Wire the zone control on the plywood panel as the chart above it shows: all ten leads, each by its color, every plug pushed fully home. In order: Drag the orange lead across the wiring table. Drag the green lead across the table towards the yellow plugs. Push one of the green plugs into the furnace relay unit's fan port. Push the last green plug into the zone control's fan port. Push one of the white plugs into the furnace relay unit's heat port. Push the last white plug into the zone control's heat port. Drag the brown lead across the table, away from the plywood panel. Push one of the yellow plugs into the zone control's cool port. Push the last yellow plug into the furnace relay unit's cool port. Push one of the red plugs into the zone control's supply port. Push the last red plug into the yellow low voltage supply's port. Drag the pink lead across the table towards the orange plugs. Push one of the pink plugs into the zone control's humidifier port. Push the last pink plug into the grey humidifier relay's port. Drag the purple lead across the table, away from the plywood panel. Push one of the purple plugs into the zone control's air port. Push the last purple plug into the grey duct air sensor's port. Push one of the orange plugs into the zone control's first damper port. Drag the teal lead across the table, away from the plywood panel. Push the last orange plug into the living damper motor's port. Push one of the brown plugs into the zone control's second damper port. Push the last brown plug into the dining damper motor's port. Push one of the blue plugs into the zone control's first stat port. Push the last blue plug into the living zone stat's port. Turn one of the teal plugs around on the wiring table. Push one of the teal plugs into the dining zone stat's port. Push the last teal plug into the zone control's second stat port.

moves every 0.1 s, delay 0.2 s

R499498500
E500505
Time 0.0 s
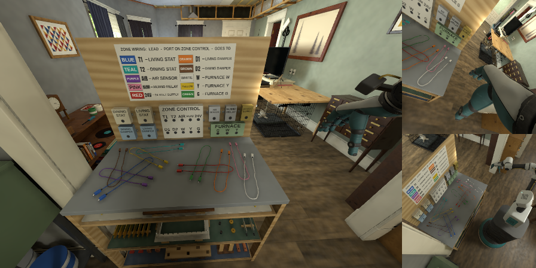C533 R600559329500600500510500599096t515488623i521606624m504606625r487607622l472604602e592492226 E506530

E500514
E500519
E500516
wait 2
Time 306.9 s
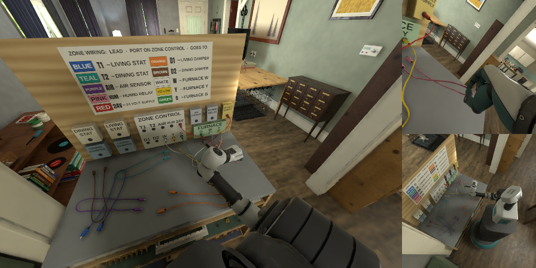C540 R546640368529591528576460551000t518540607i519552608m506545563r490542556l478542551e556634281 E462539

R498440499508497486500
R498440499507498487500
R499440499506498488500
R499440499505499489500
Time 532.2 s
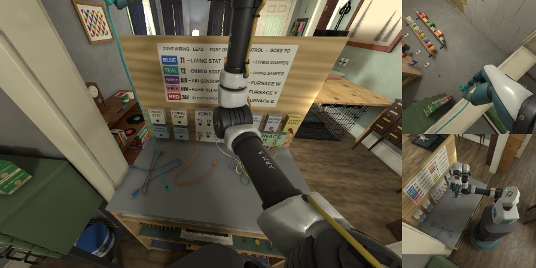C540 R467492326422562489446426460001t515535625i516558625m507545563r490543556l478542551e523557330 E475539

hold
hold
hold
hold
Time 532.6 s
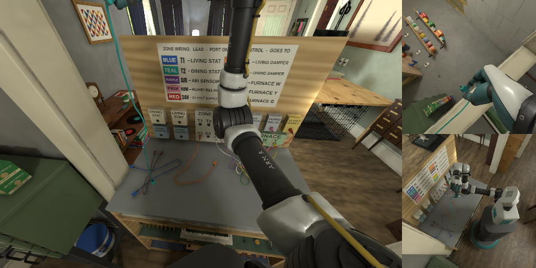C540 R467492326422562489446426460001t515535625i516558625m507545563r490543556l478542551e523557330 E475539

hold
hold
hold
hold
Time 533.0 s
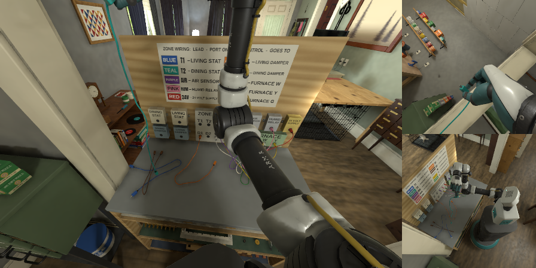C540 R467492326422562489446426460001t515535625i516558625m507545563r490543556l478542551e523557330 E475539

hold
Rt502514495
hold
hold
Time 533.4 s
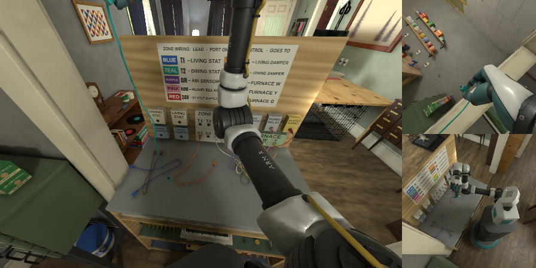C540 R467492326422562489446426460001t515535625i516558625m507545563r490543556l478542551e523557330 E475539

hold
hold
hold
hold
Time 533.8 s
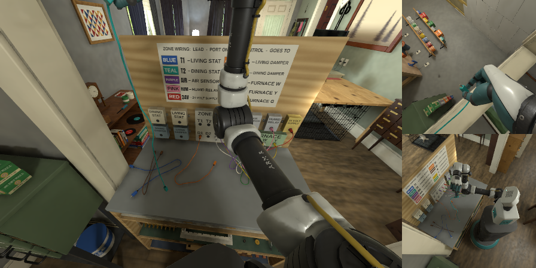C540 R467492326422562489446426460001t516536625i516559626m507545563r490543556l478542551e523557330 E475539

hold
hold
hold
hold
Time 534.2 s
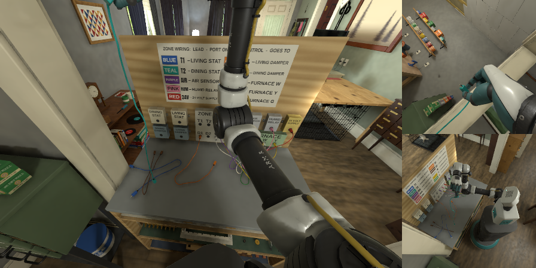C540 R467492326422562489446426460001t516536625i516559626m507545563r490543556l478542551e523557330 E475539

hold
hold
hold
hold
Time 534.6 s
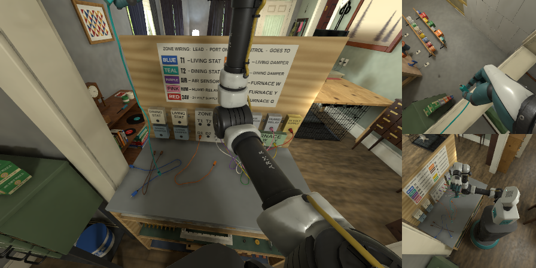C540 R467492326422562489446426460001t516536625i516559626m507545563r490543556l478542551e523557330 E475539

hold
hold
hold
hold
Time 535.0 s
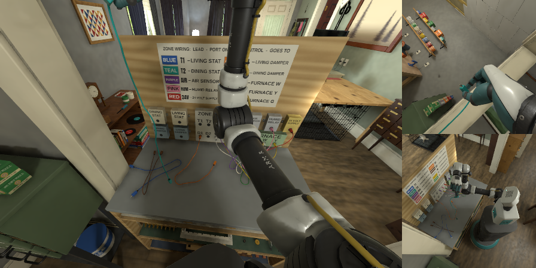C540 R467492326422562489446426460001t516536625i516559626m507545563r490543556l478542551e523557330 E475539

hold
Rt500513496
hold
hold
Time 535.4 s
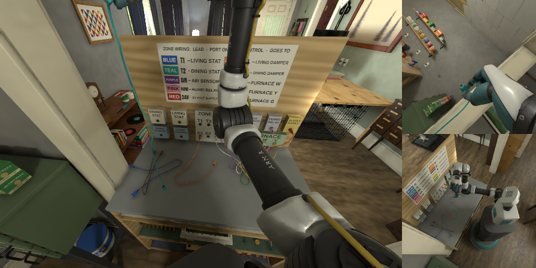C540 R467492326422562489446426460001t516536625i516559626m507545563r490543556l478542551e523557330 E475539

hold
hold
hold
hold
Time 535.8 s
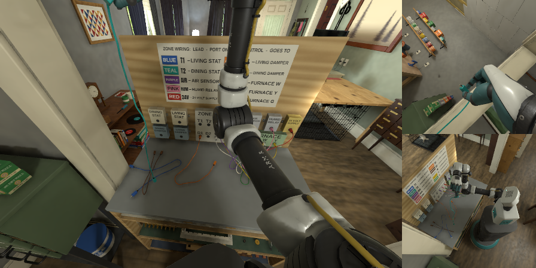C540 R467492326422562489446426460001t516536625i516559626m507545563r490543556l478542551e523557330 E475539

hold
hold
hold
hold
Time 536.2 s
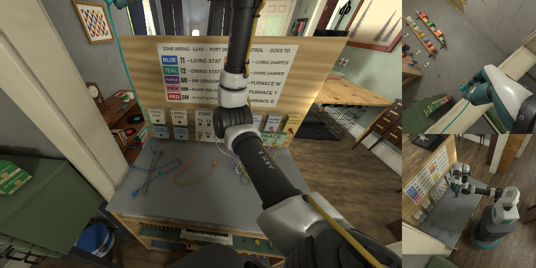C540 R467492326422562489446426460001t516536625i516559626m507545563r490543556l478542551e523557330 E475539

hold
hold
hold
hold
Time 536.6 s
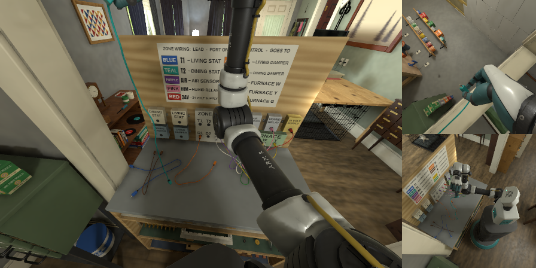C540 R467492326422562489446426460001t516536625i516559626m507545563r490543556l478542551e523557330 E475539

hold
hold
hold
hold
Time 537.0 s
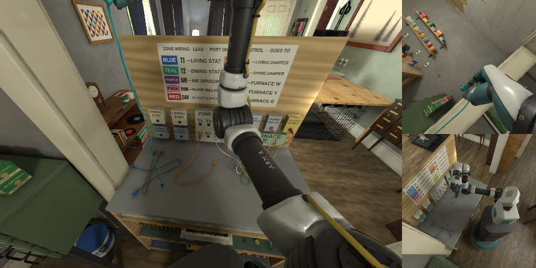C540 R467492326422562489446426460001t516536625i516559626m507545563r490543556l478542551e523557330 E475539

hold
hold
hold
hold
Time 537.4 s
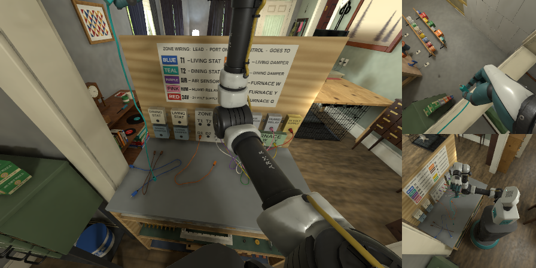C540 R467492326422562489446426460001t516536625i516559626m507545563r490543556l478542551e523557330 E475539

hold
hold
hold
hold
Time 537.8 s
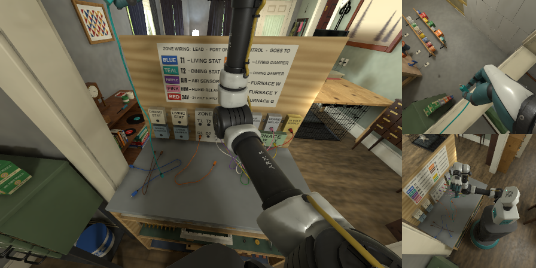C540 R467492326422562489446426460001t516536625i516559626m507545563r490543556l478542551e523557330 E475539

hold
hold
hold
hold
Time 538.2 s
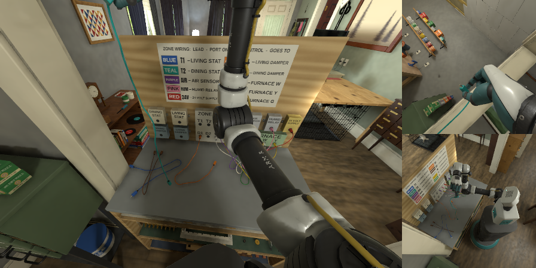C540 R467492326422562489446426460001t516536625i516559626m507545563r490543556l478542551e523557330 E475539

hold
hold
hold
Rt499513496i502487496
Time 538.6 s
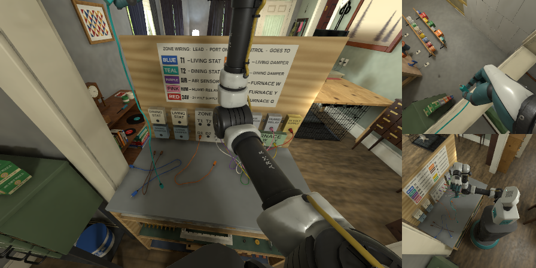C540 R467492326422562489446426460001t516536625i516559626m507545563r490543556l478542551e523557330 E475539

hold
hold
hold
hold
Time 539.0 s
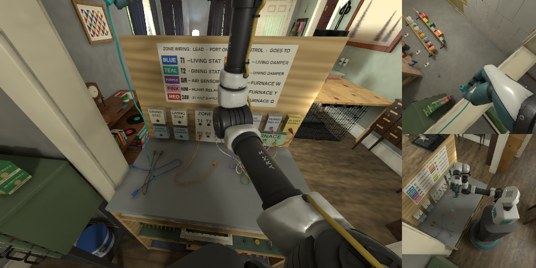C540 R467492326422562489446426460001t515536625i516558626m507545563r490543556l478542551e523557330 E475539

hold
R504509500501499499500
R508522503502497498500
R514536505503496496500
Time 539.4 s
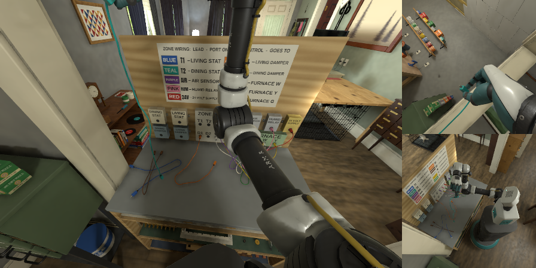C540 R467493326422562489446426460001t515536625i516558626m507545563r490543556l478542551e523557330 E475539

R517543505504495496500
R521547503505494495500
R522547501505493495500t502513496
R525547499505492494500
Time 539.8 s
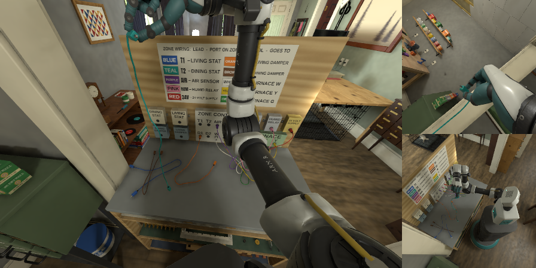C540 R472507328426566488445430454001t515536625i516558626m507545563r490543556l478542551e531566330 E475539

R527545497505492495500
R529545496505492494500
R530544496506492495500
R530544496506492494500
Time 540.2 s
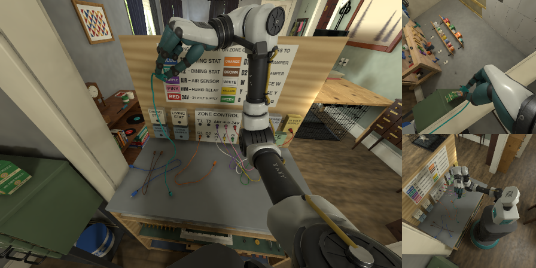C540 R483525328432572486446437444001t515536625i516558626m507545563r490543556l478542551e545577329 E475539

R530544497505493495500
R530543497505493495500
R531544497505493495500
R531544496505492494500
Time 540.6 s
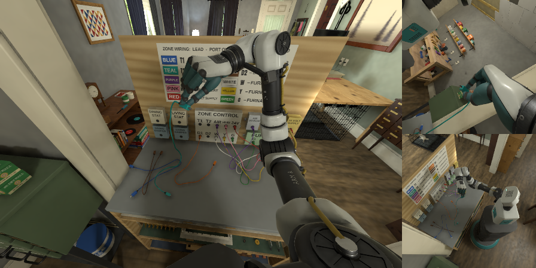C540 R494543328438577485448445435001t515536625i516558626m507545563r490543556l478542551e562584324 E475539

R530544496505493494500
R530544497505493495500
R530544498505493495500
R530543498504493495500
